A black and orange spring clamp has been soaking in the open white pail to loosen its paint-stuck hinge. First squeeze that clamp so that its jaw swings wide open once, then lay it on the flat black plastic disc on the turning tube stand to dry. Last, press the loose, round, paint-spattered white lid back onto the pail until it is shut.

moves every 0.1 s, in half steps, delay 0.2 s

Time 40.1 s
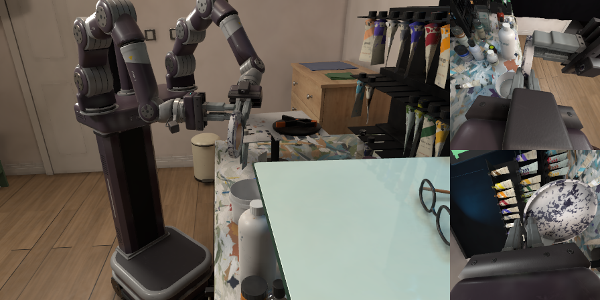C523 R504563455598500478500600500044e424501489 L506575465477550416403499526012e488496550

hold
hold
hold
hold
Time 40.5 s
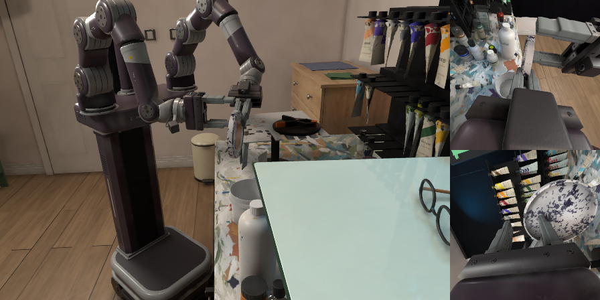C523 R504563455598500478500600500055e424501489 L506575465477550416403499526012e488496550

R491498505
R481500508
R469508509e497500490 Le500502500
R463520511
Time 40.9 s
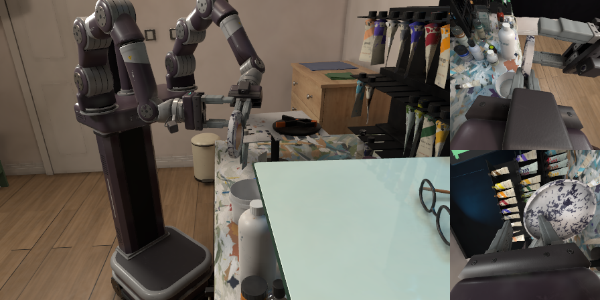C523 R502564455598500478500600500055e424501489 L506575465477550416403499526012e488496550

R466526512 L501498502498500491500
R476522509 L503498500496500478500
R487514506 L503496500491500466500
R492504503 L504496502488498459500
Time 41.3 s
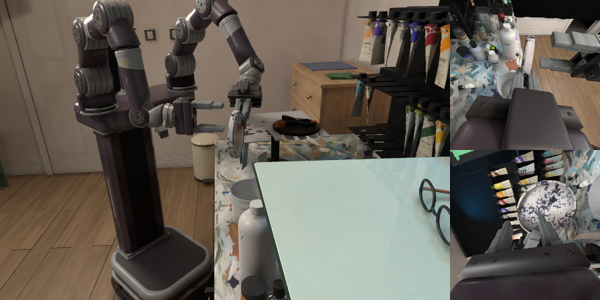C523 R495569457598500478500600500055e423503486 L506575465481550415404507526012e487495551

L506496501487498454500
L506496501487500451500
L504494499487500451500
L504494499487500451500
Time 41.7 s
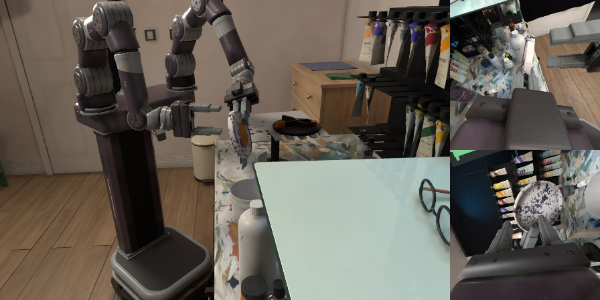C523 R494570457598500478500600500055e423503485 L508574465497545411412541524012e483494551

L504494502487500451500
L503492500487498451500
L504492499487498451500
L503492500487500451500
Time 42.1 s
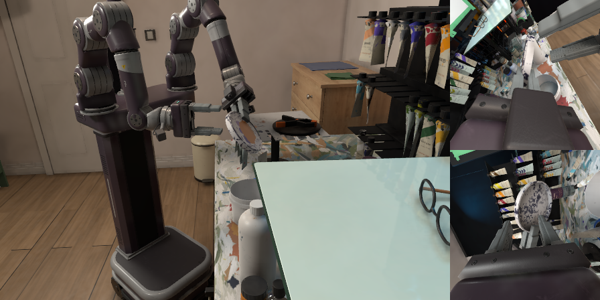C523 R495570457598500478500600500055e423503485 L509573464512535407433572518012e480496551

L503492500486500453500
L504492502486500453500
L501492502487500451500
L498490501487500451500
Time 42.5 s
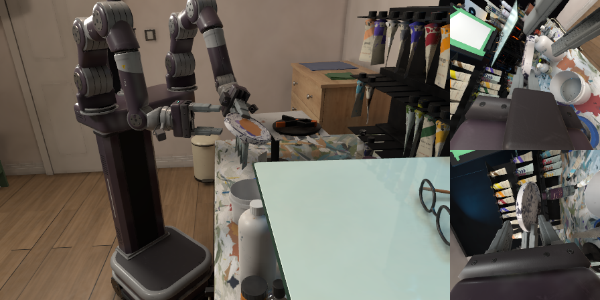C523 R494570457598500478500600500055e423503485 L510572464522519404463593510012e479501548

R506498501 L500492503487500457500
R519498498 L501494502487500464500
R526498495 L501494502491500476500
R526498495 L500498503497500490500
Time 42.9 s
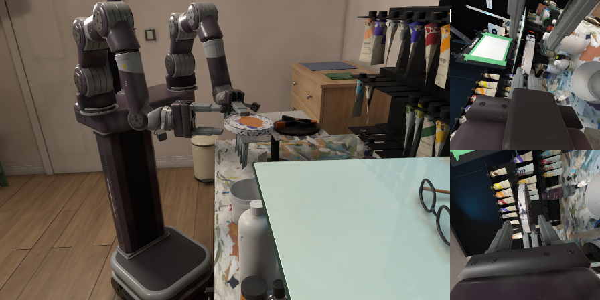C523 R496570457598500478500600500055e424504485 L510571464526502403495600501012e480507545

R519498498
R508498501 Le492504509
hold
hold
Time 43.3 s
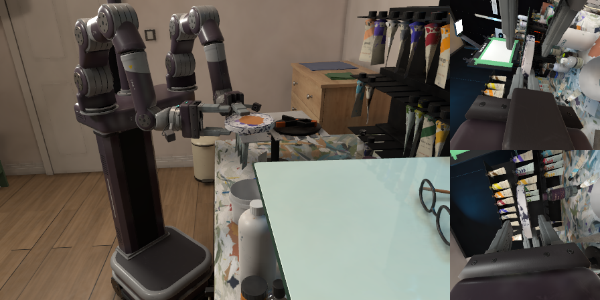C523 R501570456598500478500600500055e426505486 L510571464526500403500600500012e480508545

hold
R498498501500500500460 L498498501
R498498501500500500460
R498498501499500498460
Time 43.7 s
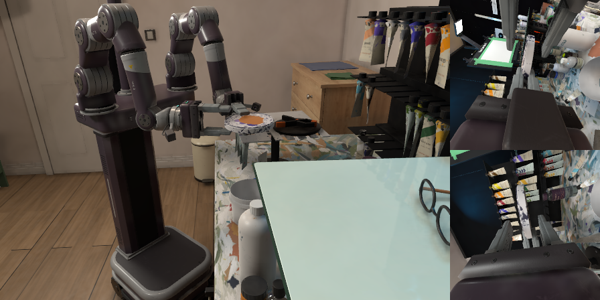C523 R501570456598500478500600500041e426505486 L510570464526500403500600500012e480508545

R500496503499500498500
hold
hold
hold
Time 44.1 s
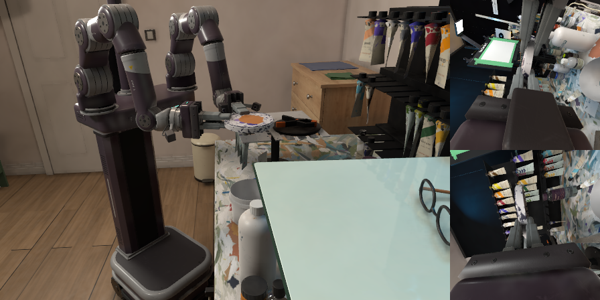C523 R501570456598500478500600500012e426505486 L510570464526499403499600499012e480508545

hold
hold
hold
hold
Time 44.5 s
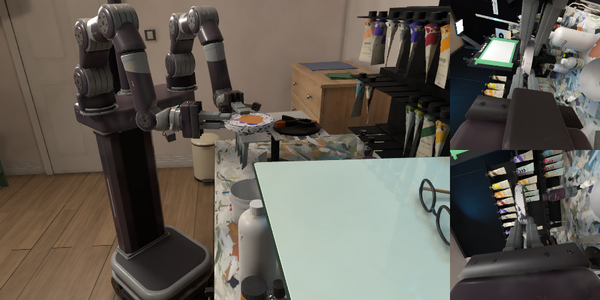C523 R501570456598500478500600500012e426505486 L510570464526499403499600499012e480508545

hold
R500494503500500500500
hold
hold
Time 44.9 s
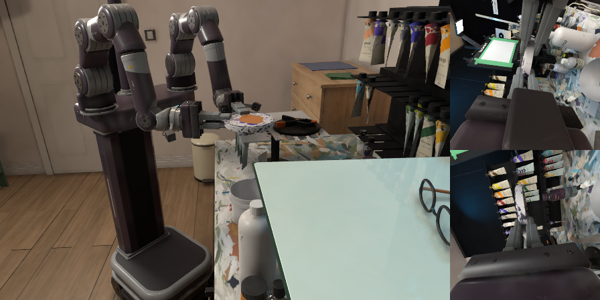C523 R501570456598500478500600500012e426505486 L510570464526499403499600499012e480508545

hold
L498504501502498499530
hold
hold
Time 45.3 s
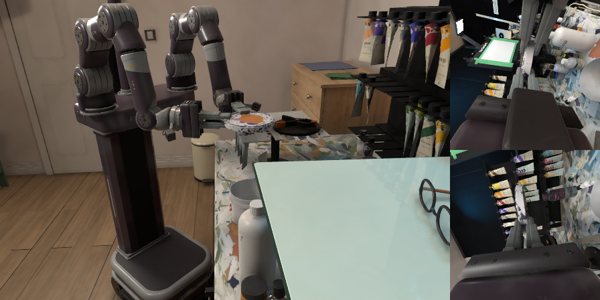C523 R501570456598500479500600499012e426505486 L510570464526499403499600499013e480508545

hold
hold
hold
L496498511
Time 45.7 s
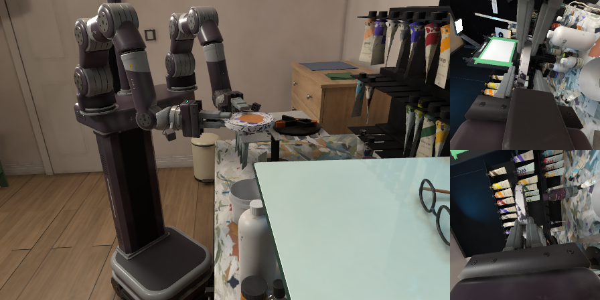C523 R501569456598500478500600500012e426505486 L510571464526500404500600500042e480508545

L493498526
L492494545
L495488562
L512476567
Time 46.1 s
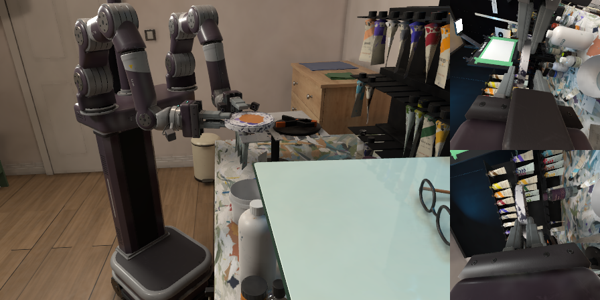C523 R501569456598500478500600500012e426505486 L509570469527500404500600500042e480507548

L533462561499502498500
R498504501 L538462549
R497516502 L530470535
R494532502 L518480519
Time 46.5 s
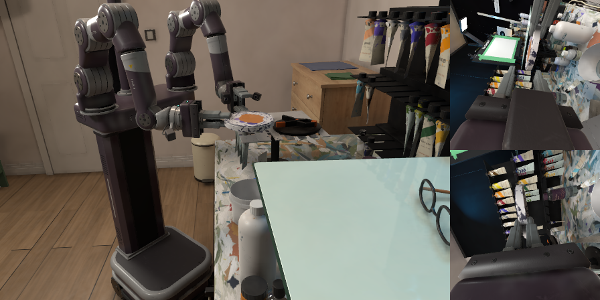C523 R501570456598500478500600500012e426505486 L514564482526500403500600500042e483500557

R493548501 L506490508
R491564502
R491578505
R491586505
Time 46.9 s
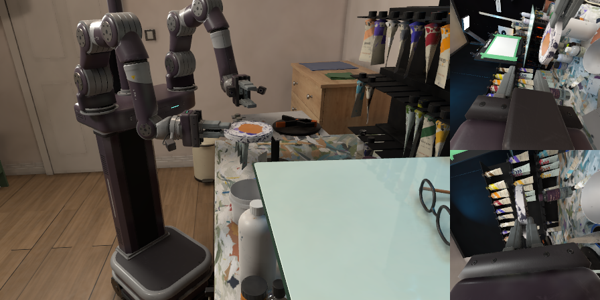C523 R500581456598500479500600500012e430514482 L517562485526500403500600500042e483499560

R491590505
R488588504
R488582504
R491570505
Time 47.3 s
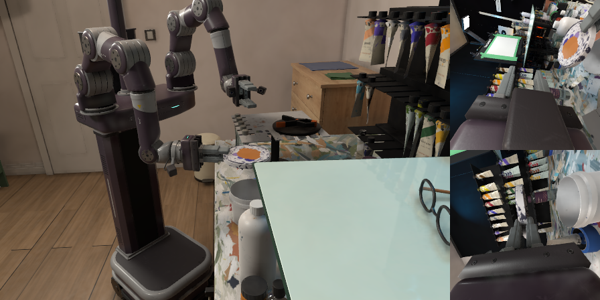C523 R498600457598500479500600500012e434532477 L517562485526500403500600500042e483499560

R495558504
R497546502
R497532502
R498518501
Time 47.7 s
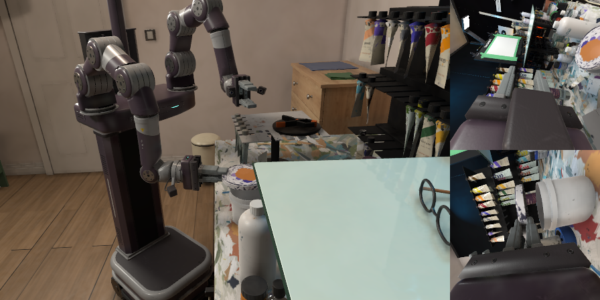C523 R497614457598500478500600500012e435546475 L517562485526500403500600500042e483499560

hold
hold
hold
R498504501
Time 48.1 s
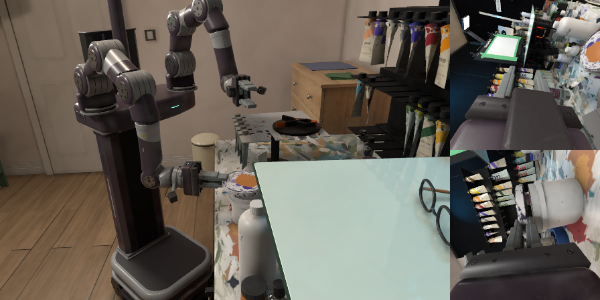C523 R497617457598500478500600500012e435548475 L517562485526499403500600499042e483499560

R498510501
R498512501
R498510504
R498506504
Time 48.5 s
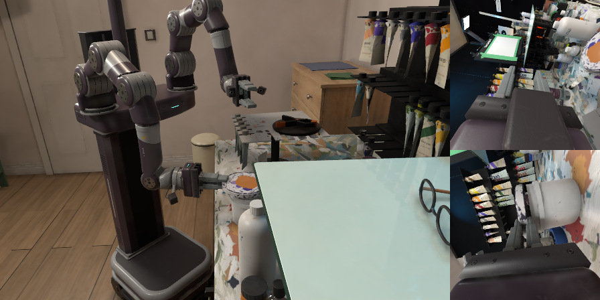C523 R497619457598500478500600500012e435550475 L517562485526500403500600499042e483499560

hold
hold
hold
R498498501500500500534
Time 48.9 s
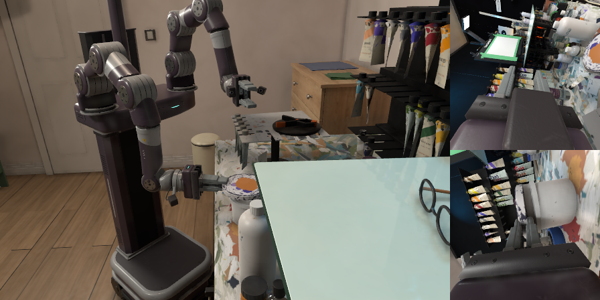C523 R497620458598500478500600500012e435551475 L517562485526499403500600499042e483499560

hold
hold
hold
hold
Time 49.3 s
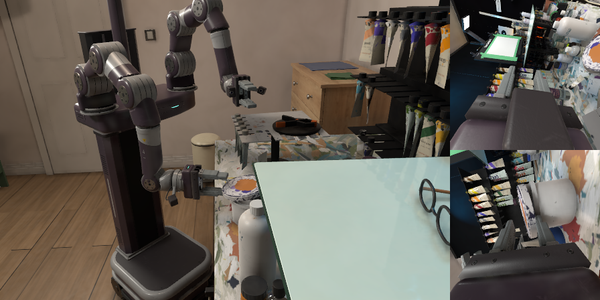C523 R497620458598500478500600500046e435551475 L517562485526499403500600499042e483499560

hold
R491498502
R478498504
R473490508
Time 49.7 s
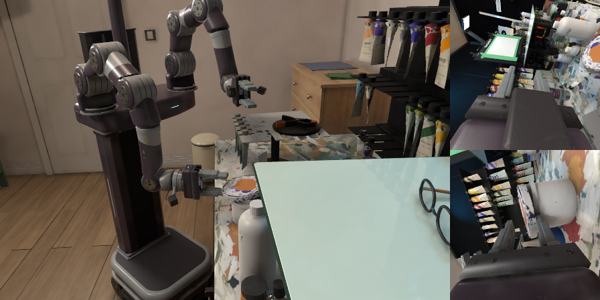C523 R496620458598500478500600500046e435551475 L517562485526499403500600499042e483499560

R479476506
R494474502
R512484499
R523494497
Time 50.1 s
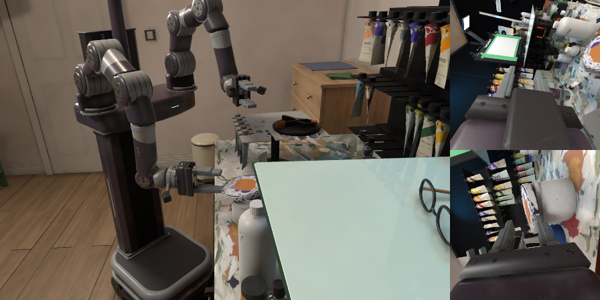C523 R492616459598500478500600500046e433547474 L517562485526499403500600499042e483499560

R522498496
R518498496
R513498500
R507498499
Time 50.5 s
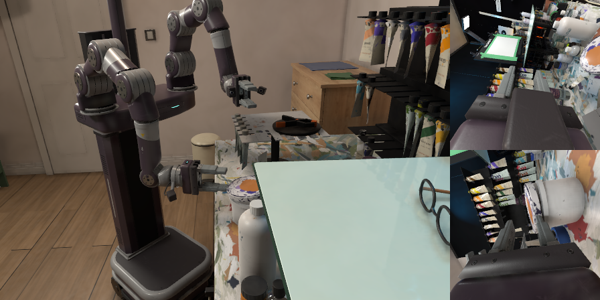C523 R497616457598500478500600500046e435547475 L517562484526500403500600499042e483499560

hold
R496498501
R488498504
R488498504
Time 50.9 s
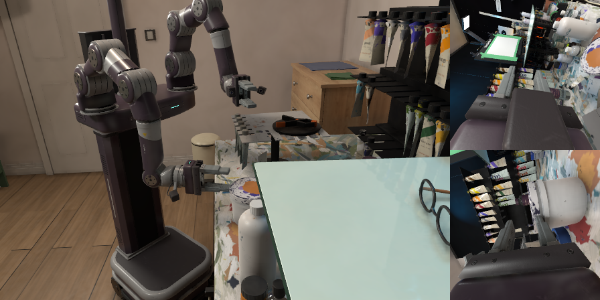C523 R498616457598500478500600500046e435547476 L517562485526499403500600499042e483499560

hold
R497498502
hold
hold
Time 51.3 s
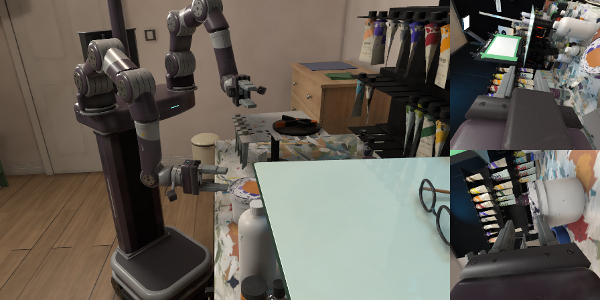C523 R497616458598500478500600500046e435547475 L517562485526499403500600499042e483499560

hold
hold
R498500501
hold
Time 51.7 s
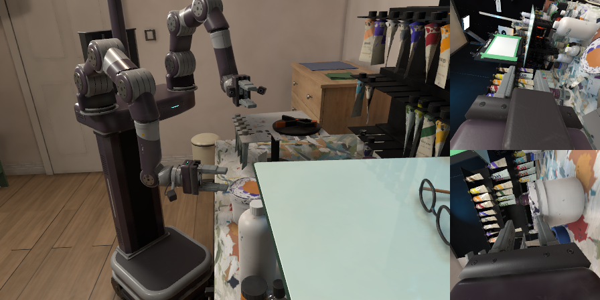C523 R497616458598500478500600500046e435547475 L517562485526499403500600499042e483499560

hold
hold
R498490501503500510460
R501482502506500523460
